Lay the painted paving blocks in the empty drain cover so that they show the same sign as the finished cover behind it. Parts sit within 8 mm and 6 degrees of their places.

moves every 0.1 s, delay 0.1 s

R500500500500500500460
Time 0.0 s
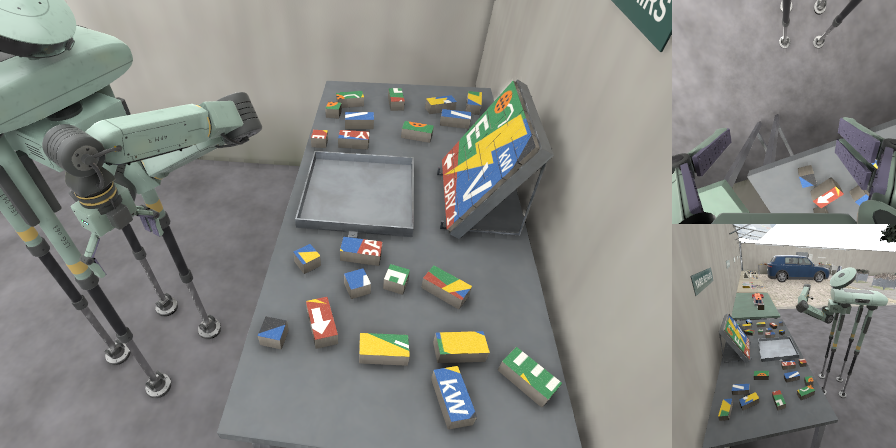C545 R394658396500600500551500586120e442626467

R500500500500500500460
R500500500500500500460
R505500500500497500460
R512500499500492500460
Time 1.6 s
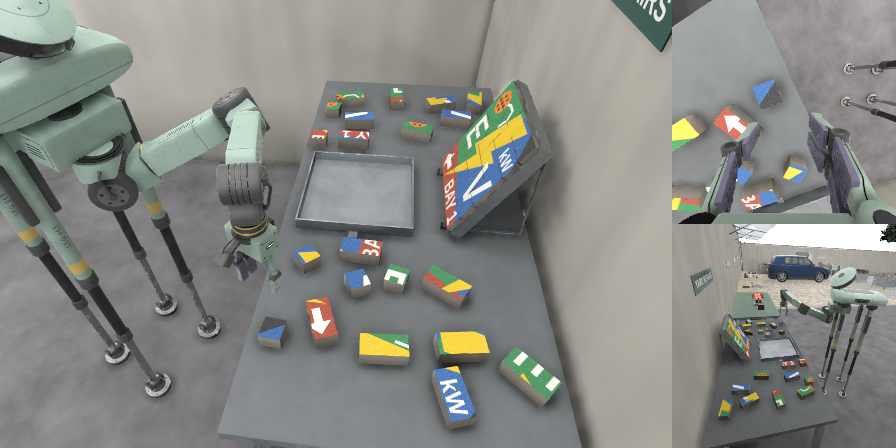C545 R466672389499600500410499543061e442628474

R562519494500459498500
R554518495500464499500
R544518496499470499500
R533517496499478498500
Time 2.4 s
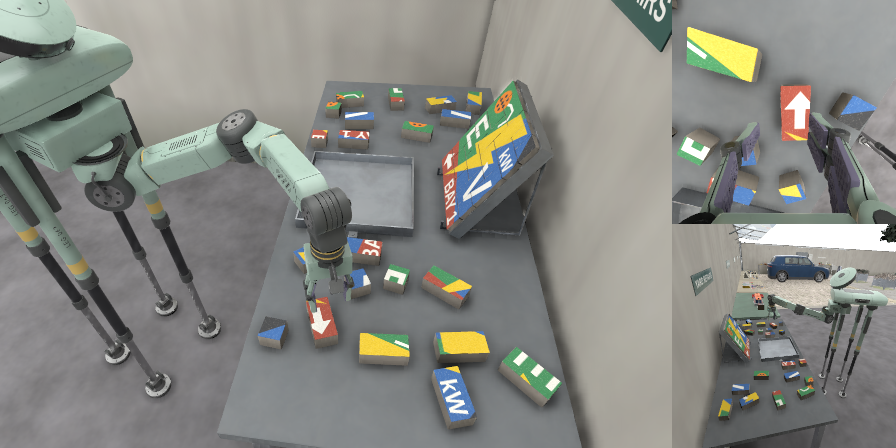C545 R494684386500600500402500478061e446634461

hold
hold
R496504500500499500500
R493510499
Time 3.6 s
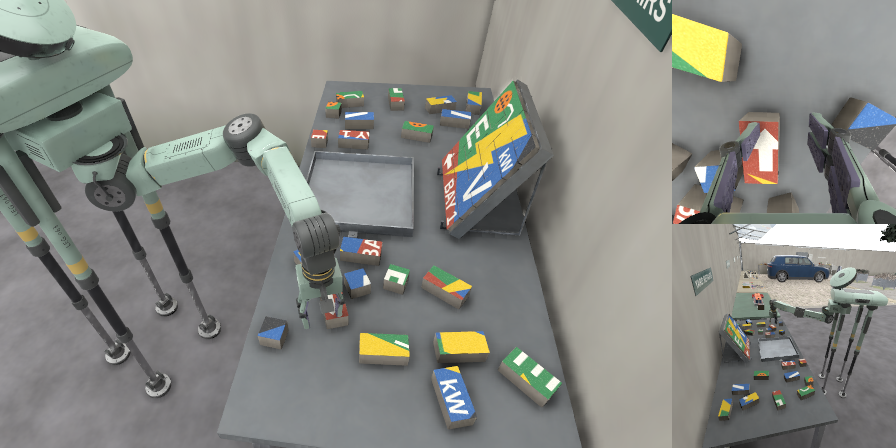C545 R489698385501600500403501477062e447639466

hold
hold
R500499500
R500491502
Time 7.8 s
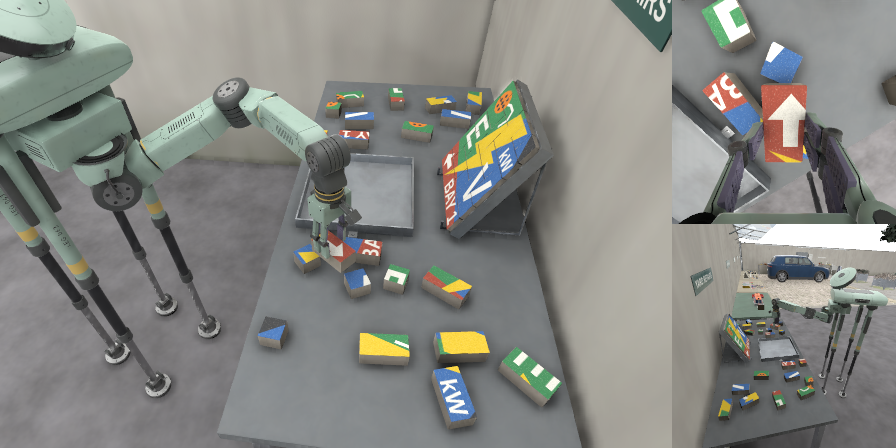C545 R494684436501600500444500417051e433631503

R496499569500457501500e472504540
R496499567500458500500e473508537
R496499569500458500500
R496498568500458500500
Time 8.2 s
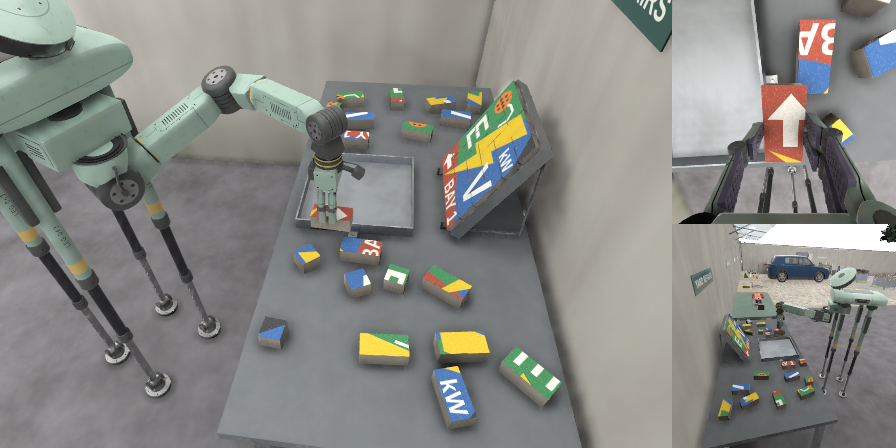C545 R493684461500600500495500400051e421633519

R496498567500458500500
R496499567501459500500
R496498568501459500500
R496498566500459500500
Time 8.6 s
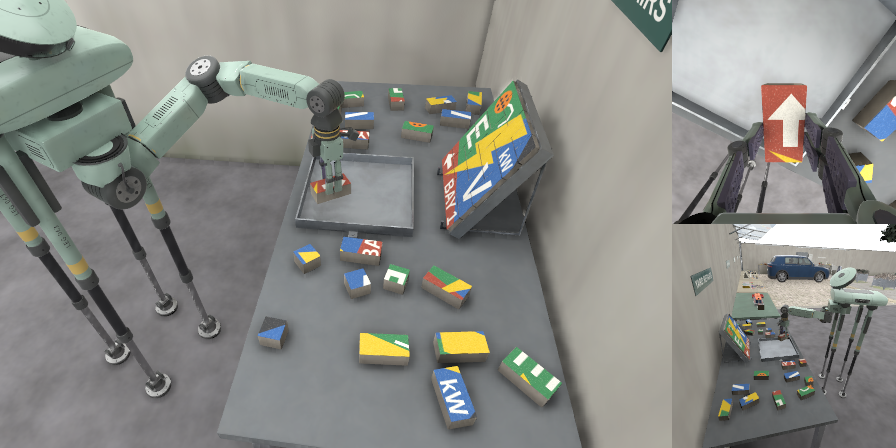C545 R492684489500600500553500415051e409631528

R496499568500458500500
R496499563500461500500
R496500554501466500500
R497500545501472500500
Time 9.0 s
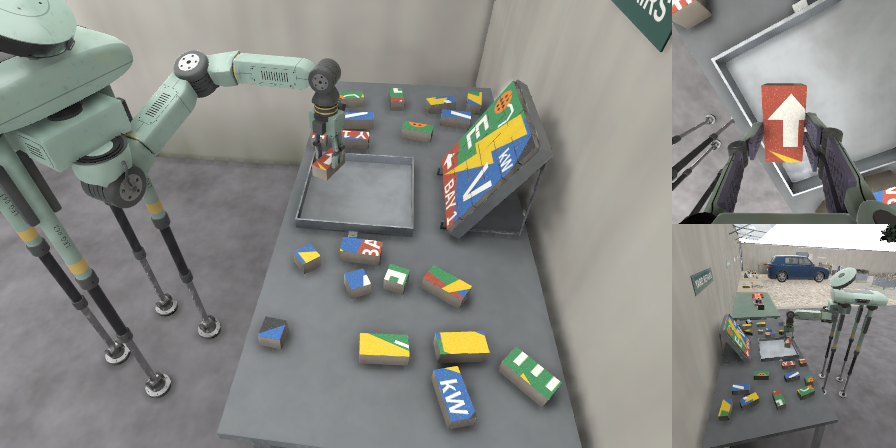C545 R491684516500600499591500458051e402630533

R498501534501479500500
R499501521500487500500
R500500509500494500500
R500499504
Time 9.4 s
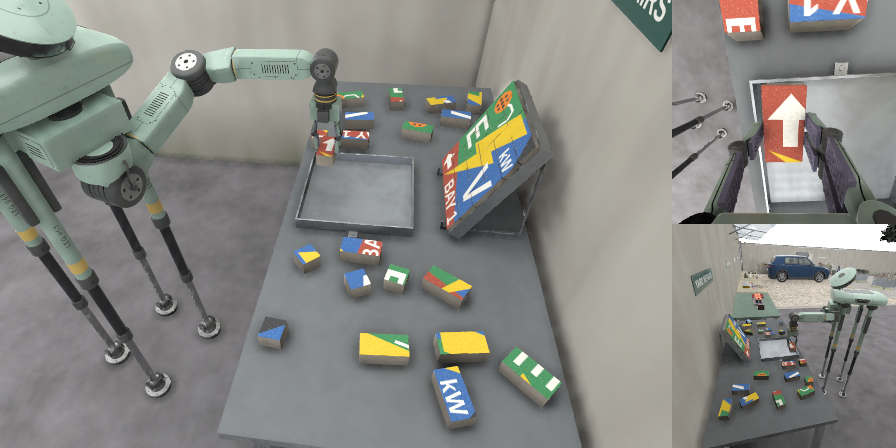C545 R491685529500600499599500484051e400630534

hold
hold
hold
R494500497500499500500e494505505
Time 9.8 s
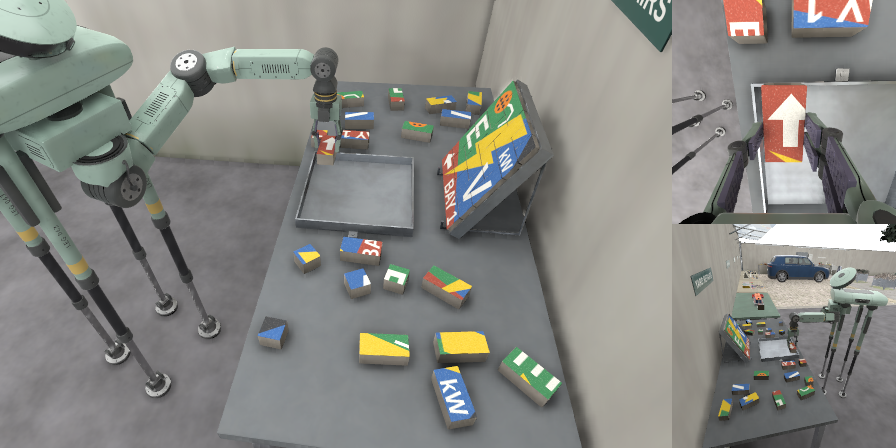C545 R491685529500600500599500484051e401630534

R489501495e491510509
R487501496500498500500e488508509
R490501496e490502505
R494502498
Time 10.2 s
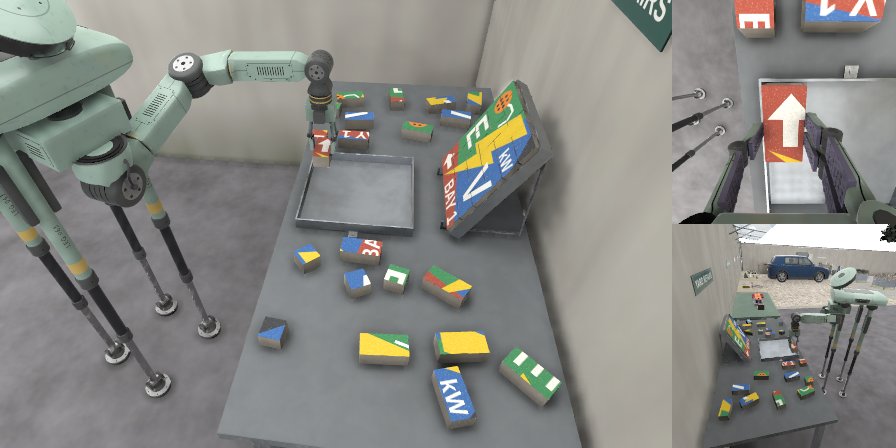C545 R486686528500600500599500487051e396633537

R498503499500500500500
R500510500
R500517500
R499521501
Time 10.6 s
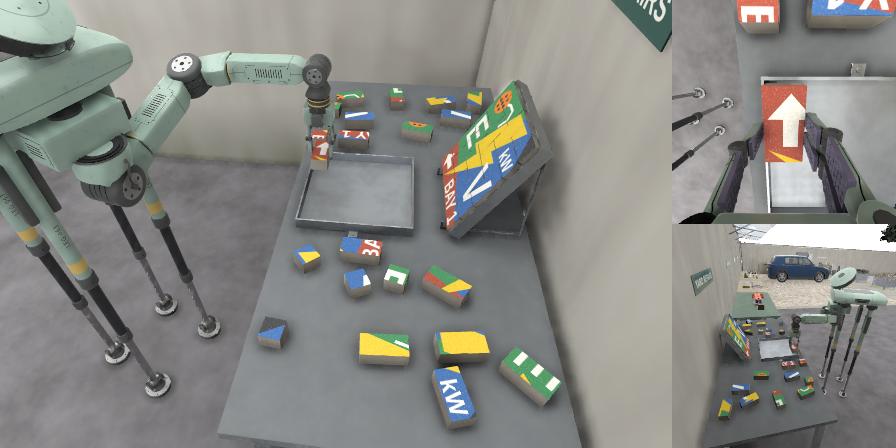C545 R486691528500600500599500487051e396635538

R498521502
R497514503
R497508504
hold
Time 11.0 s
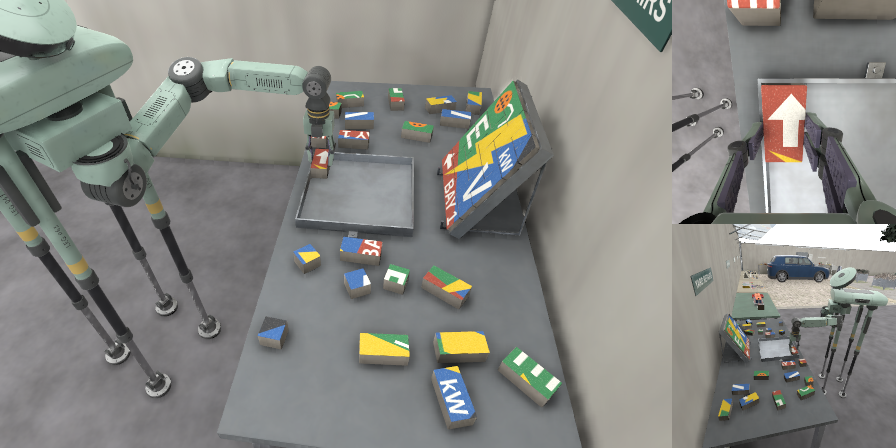C545 R485698529500600500599500487051e395638539

hold
hold
R499500501501500500510
hold
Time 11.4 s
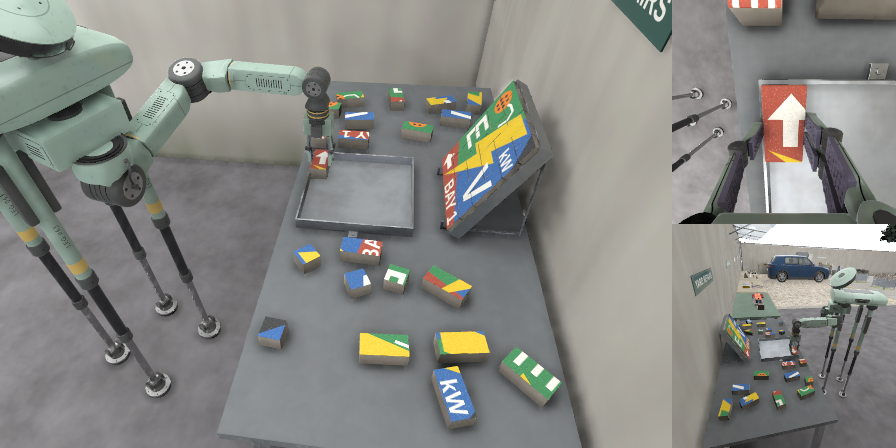C545 R485698529500600500599500487053e395638539

hold
hold
R500497499
R500491499
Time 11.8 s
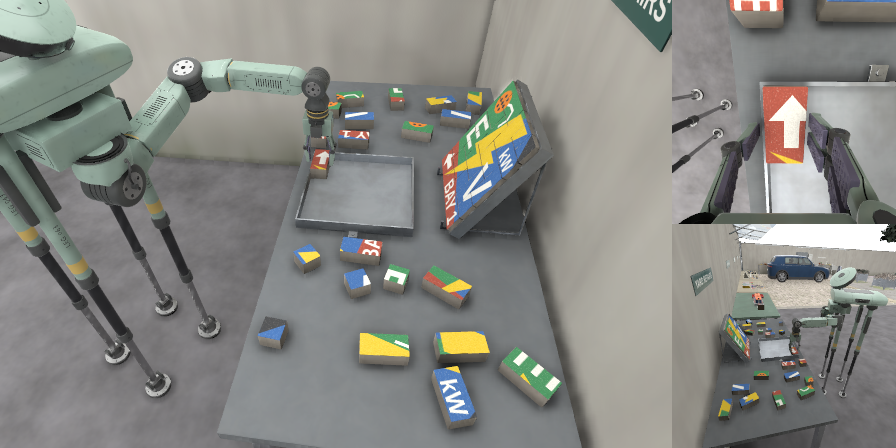C545 R485698529500600500599500487061e395638539

R500484505
R499477514500499500500
R498479530500498500500
R497486547500497500500
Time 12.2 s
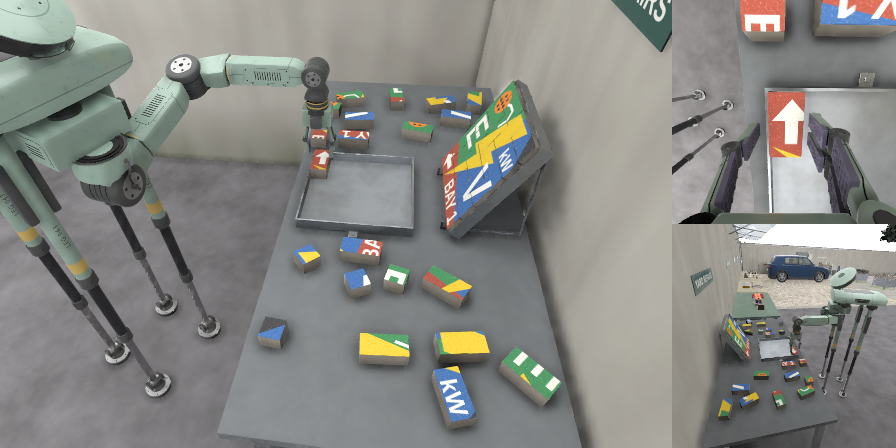C545 R485690535500600501599500488061e394635538

R496496558499496500500
R496500559500496500500
R496501552501496500500
R498502539501497500500
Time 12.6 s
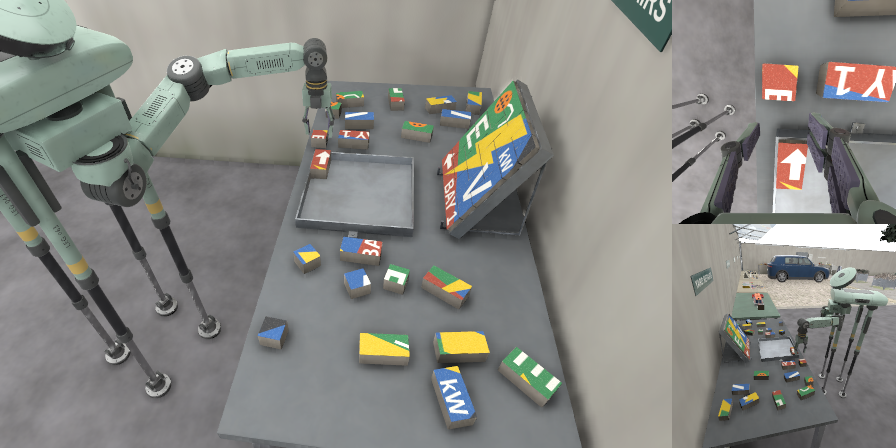C545 R483689558500600500600500494061e395637539

R498503527
R499502515
R500501506
hold
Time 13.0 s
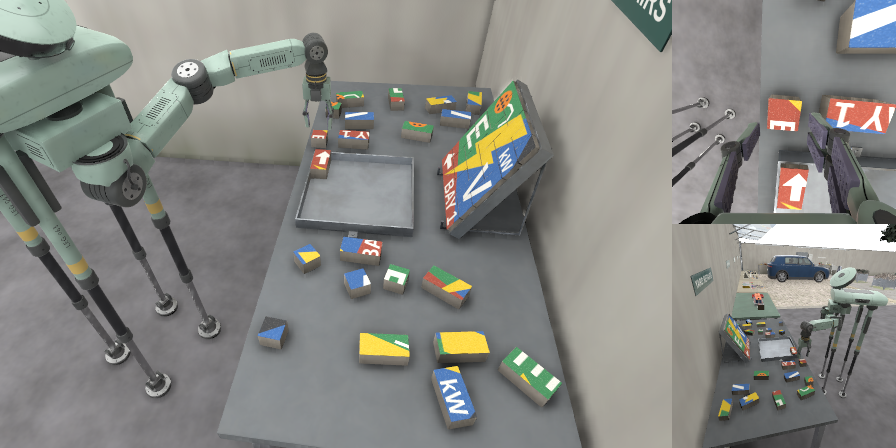C545 R483690566500600500600500495061e397639538

hold
hold
hold
R500504501500503500500
R500509503500507500500
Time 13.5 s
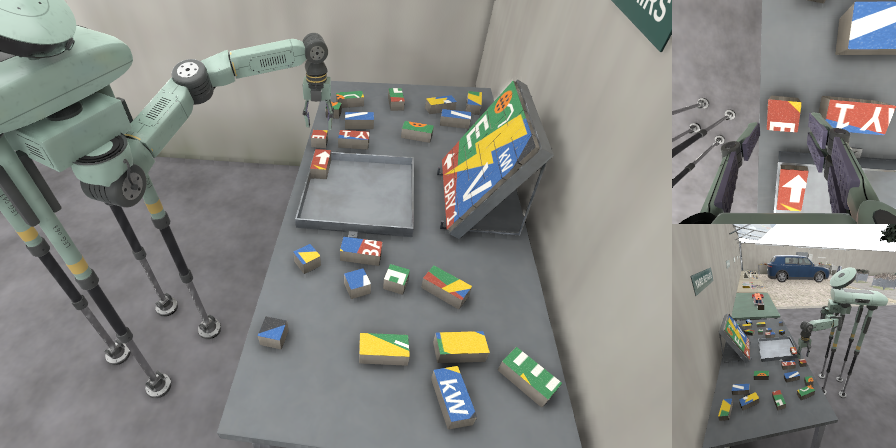C545 R483690566500600500600500493061e397639539

R499517503500507500500
R500522502500504500500
R500521500
R500514500
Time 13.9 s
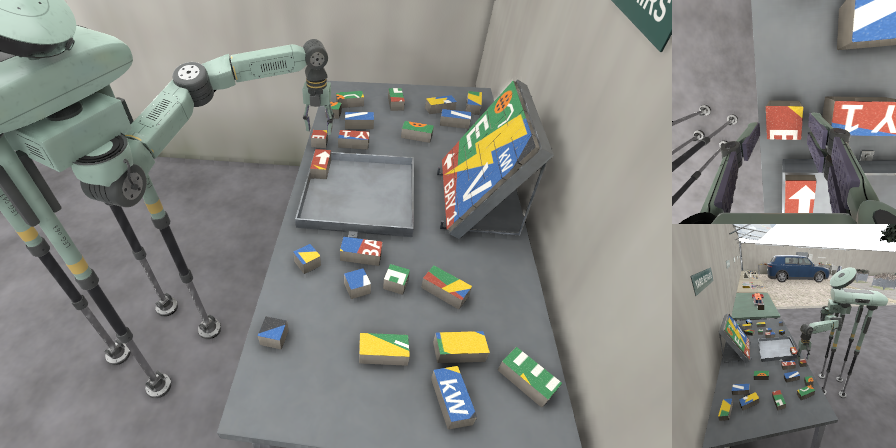C545 R483697567500600500599500487061e397643540

R500506500
R500502500
hold
hold
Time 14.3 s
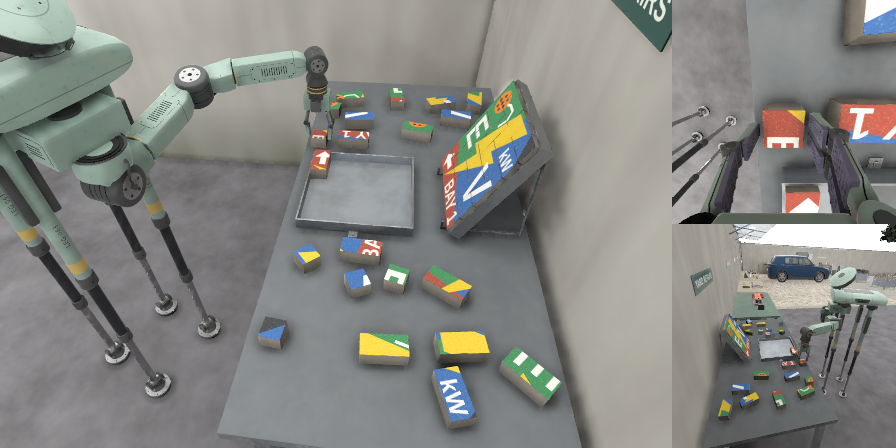C545 R483700567500600500599500487061e397644540

R500500500500500500482
hold
hold
hold
hold
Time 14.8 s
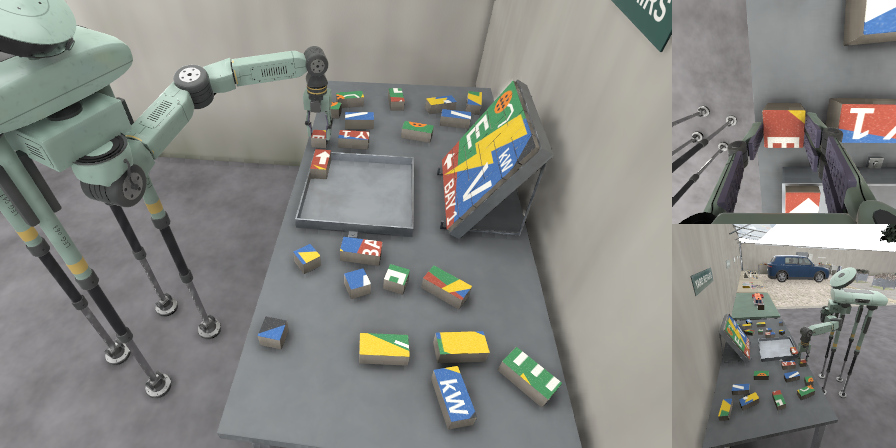C545 R483700567500600500599500487051e397644540

hold
R500499500
R500494500500500500490
R500488500
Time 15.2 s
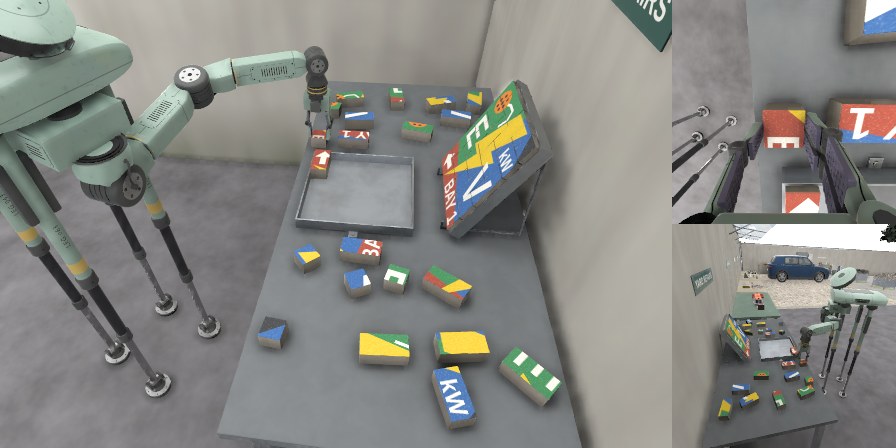C545 R483699567500600500599500487051e397643540

R500478500
R500471499
R500469492
R501472483
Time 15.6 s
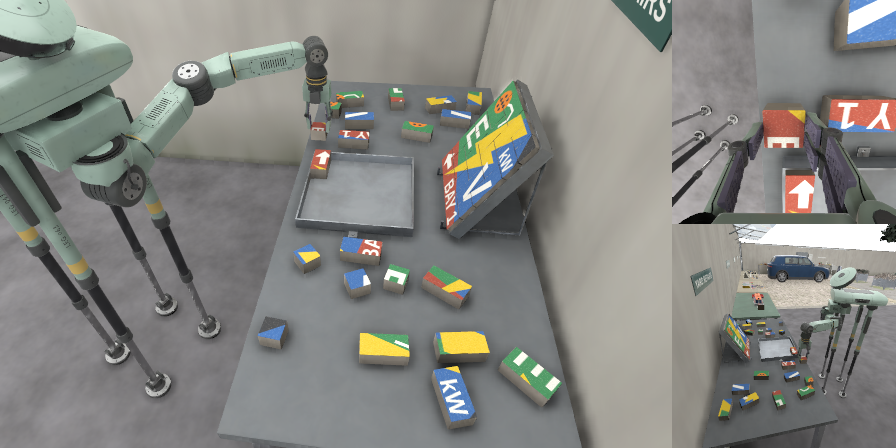C545 R483687565500600500599500487051e397639538

R501483467
R501492452
R501497441
R502499437
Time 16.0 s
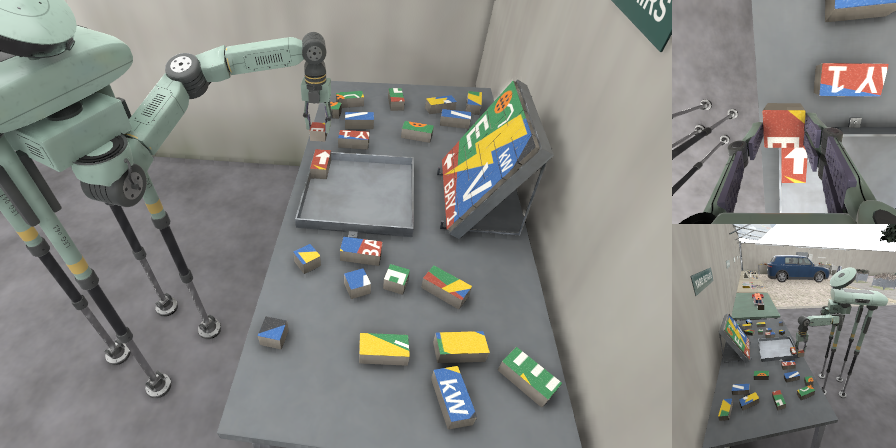C545 R483684548500600501599500487051e393633538

R502500435
R502500437
R501501442
R501501450e509504498
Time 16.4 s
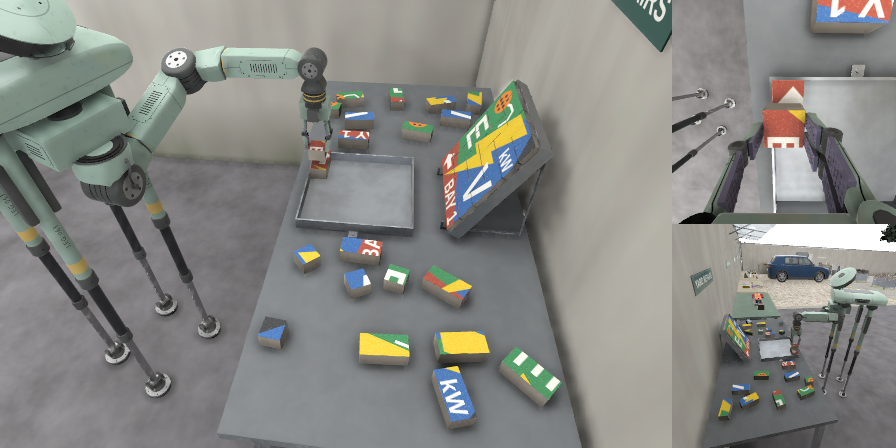C545 R483684522500600501599500487051e394630536

R501502462e510514502
R501502474e508511501
R501501486
R501500492
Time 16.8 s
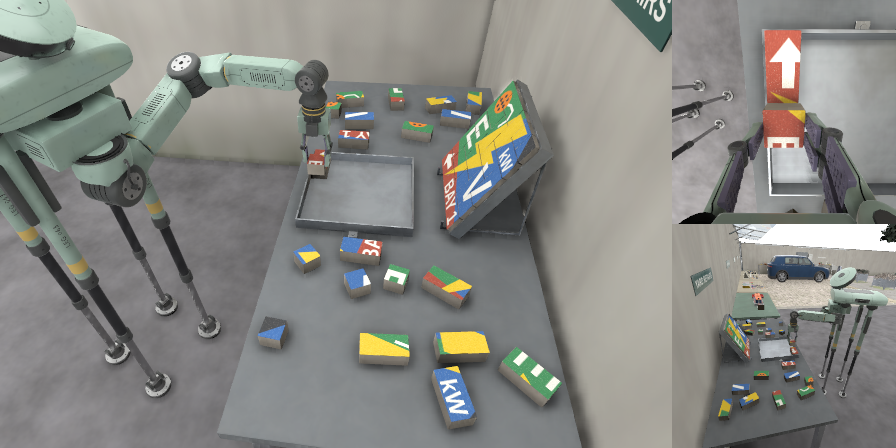C545 R483685510500600500599500487051e397633536

hold
hold
hold
R500503500
R500508499
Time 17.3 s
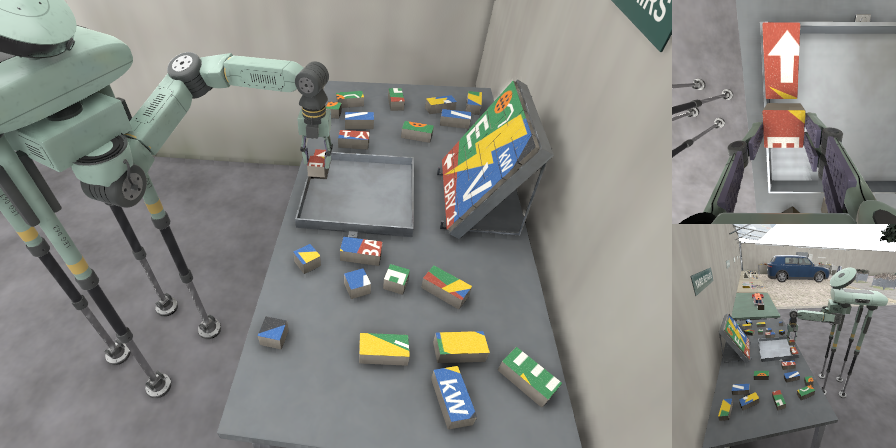C545 R483686509500600500599500487051e397633536

R500515499
R500519500
R499521501
R498520503
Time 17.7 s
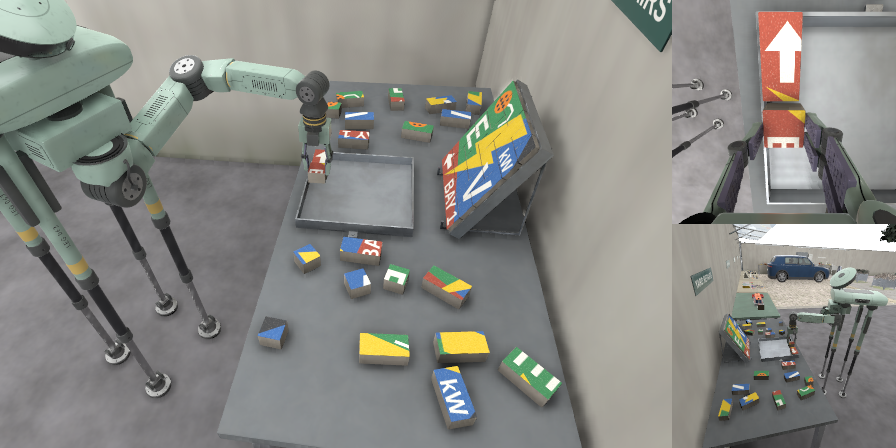C545 R483695509500600500599500487051e397637538

R497516504
R498508503
R498503502
hold
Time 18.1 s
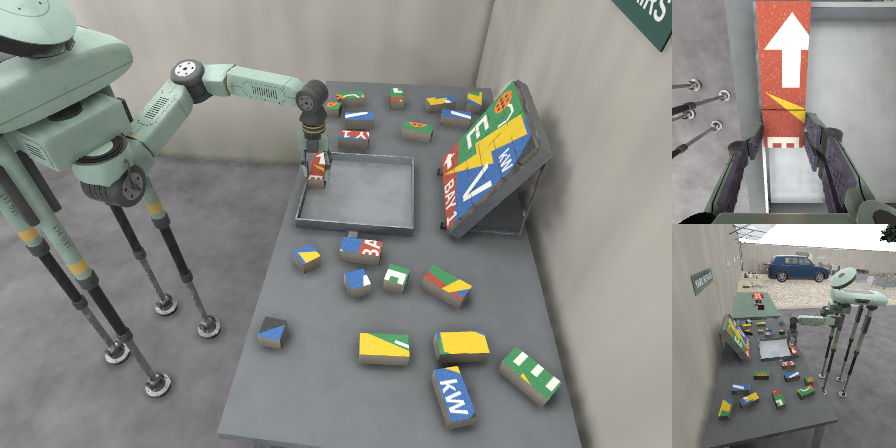C545 R483698510500600500599500487051e396639539

hold
hold
R500500501500500500510
hold
hold
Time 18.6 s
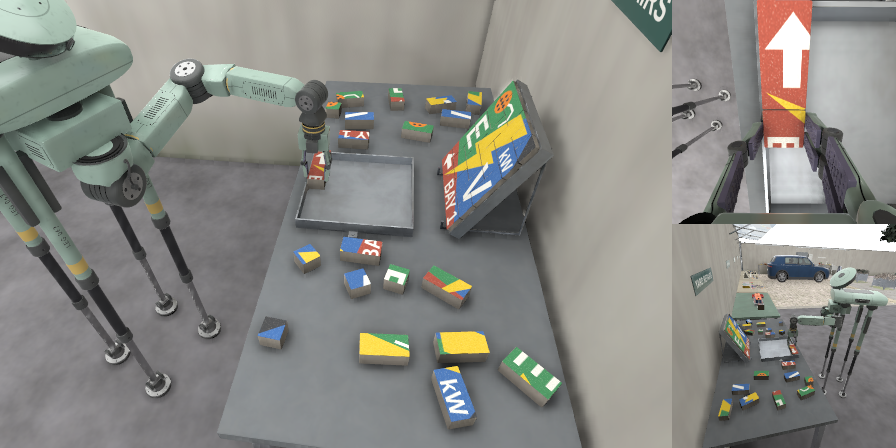C545 R482698510500600500599500487055e396639539

hold
R500497500
R500491500
R500483500
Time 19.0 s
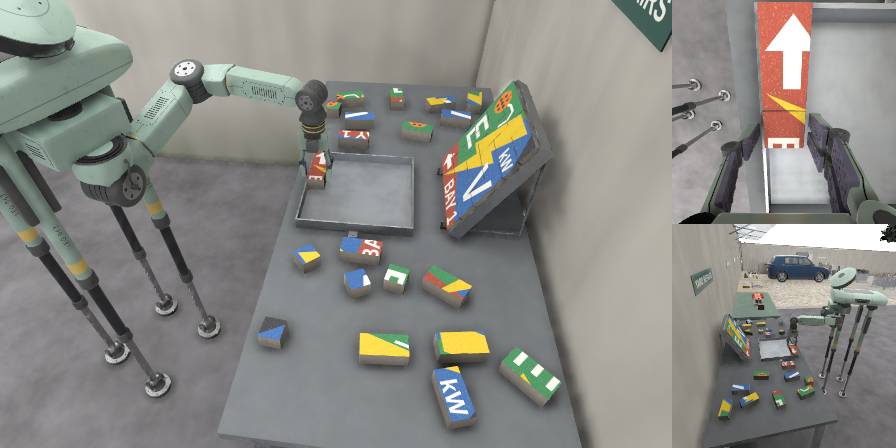C545 R482697511500600500599500487061e396638539

R500476499
R500477499
R500486500
R500495500
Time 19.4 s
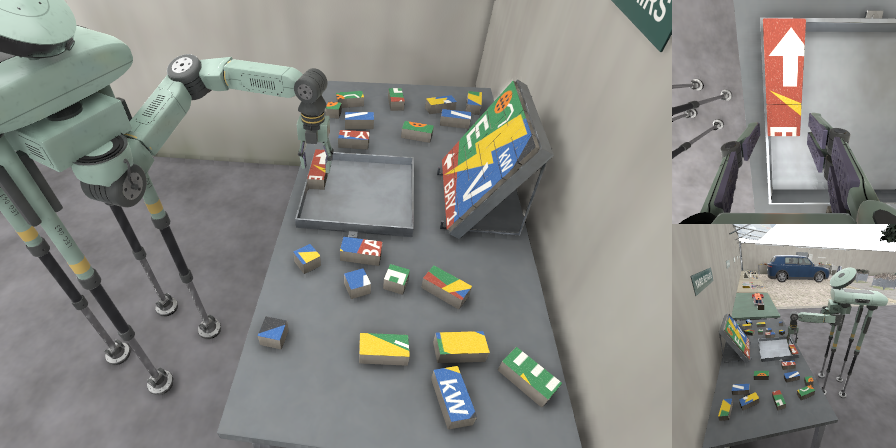C545 R482689510500600500599500487061e396634537

hold
hold
hold
B502501503
B506505511
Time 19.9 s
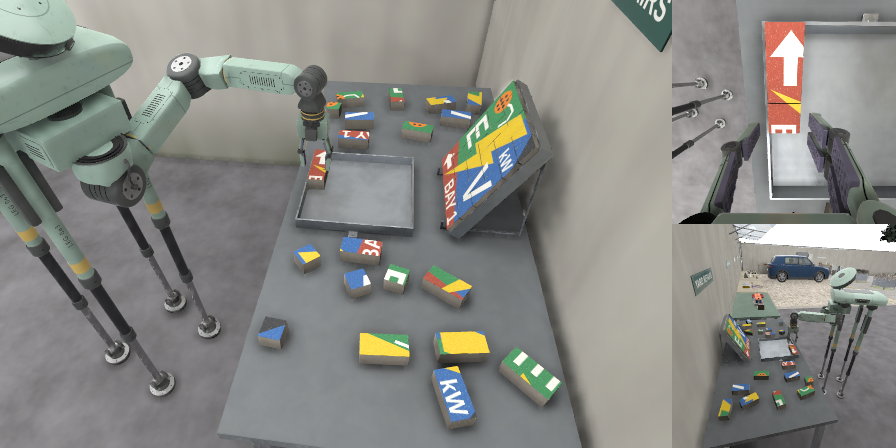C545 R482688510500600500599500487061e396634537

B513511523
B520517536
B527523549
B531528559
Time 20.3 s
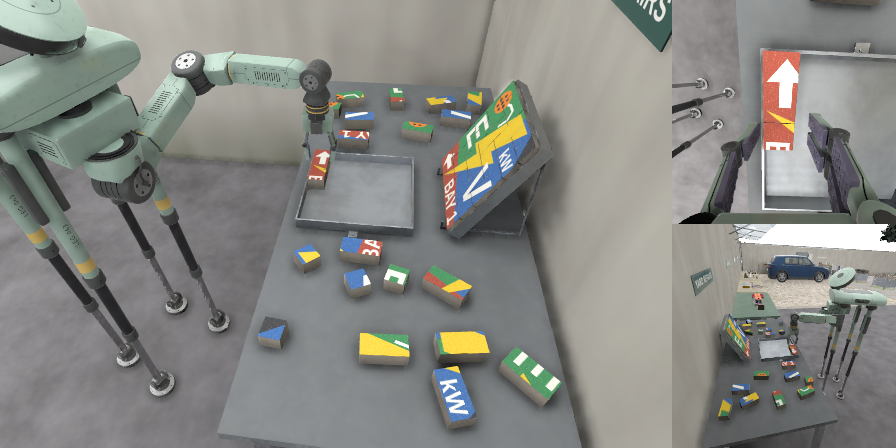C545 R488688525500600500600500495061e401634547

B535532566
B538535572
B540536575
B541537577
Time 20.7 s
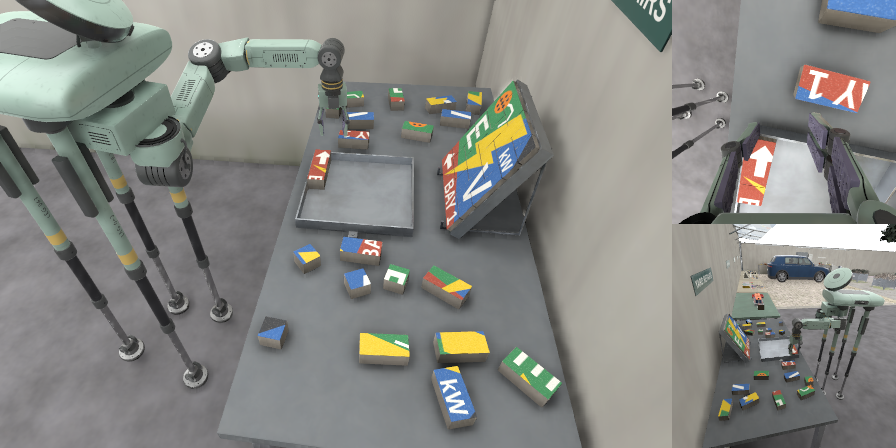C545 R497688563500600500599500514061e407634569

B541537577
B539536575
B536534569
B533531563
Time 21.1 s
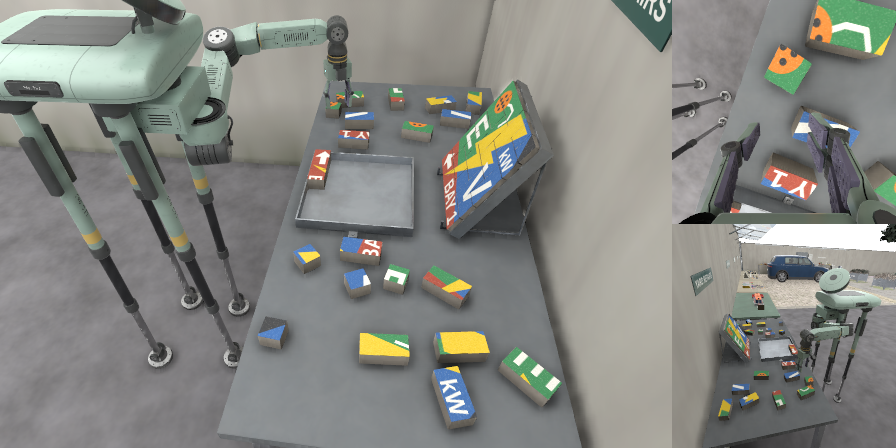C545 R498688607500600500593500536061e409634593

B528525553
B523520543
B518514532
B511509520
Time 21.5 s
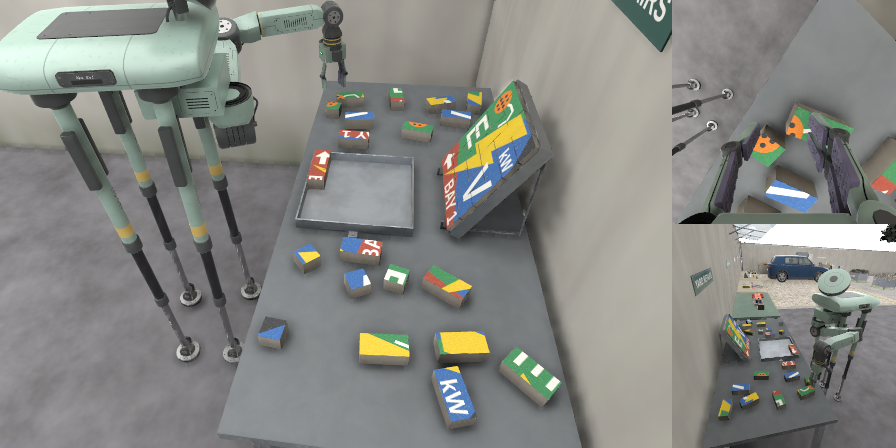C545 R493688637500600500587500549061e408634608

hold
hold
hold
hold
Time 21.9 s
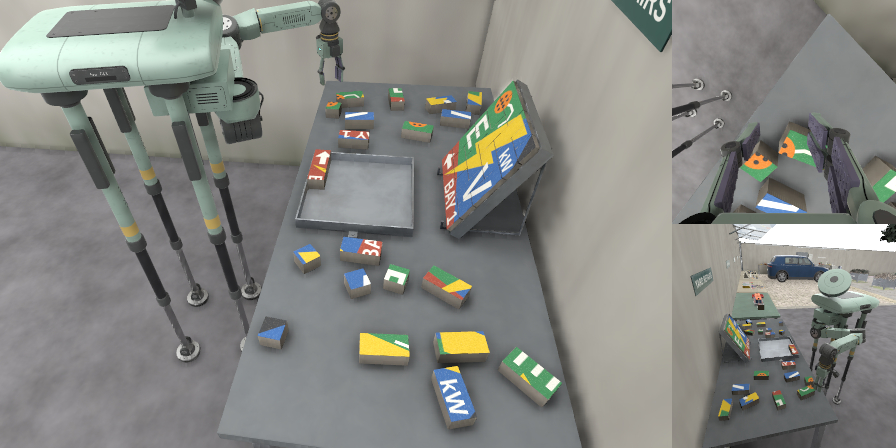C545 R492688641500600500586500551061e408634609

hold
hold
R500499500
R502498500
R508497499500502500500
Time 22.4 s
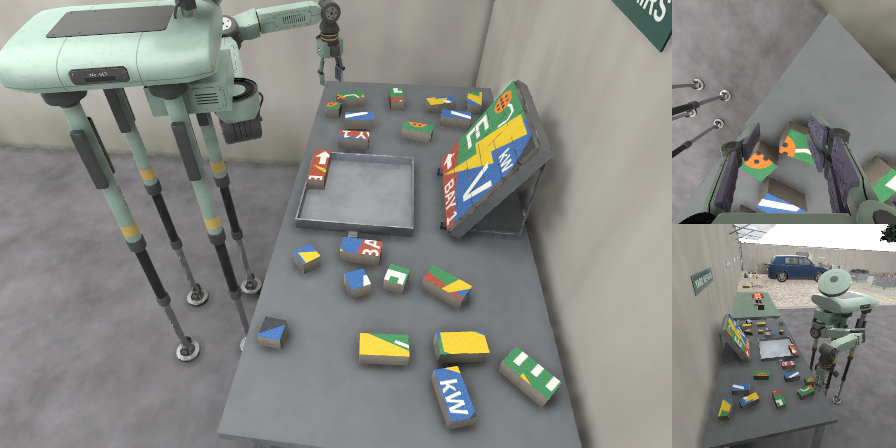C545 R492688641500600500586500551061e408634609

R518496498500505500500
R536497497500509500500
R552499496500513500500
R564500494500516500500
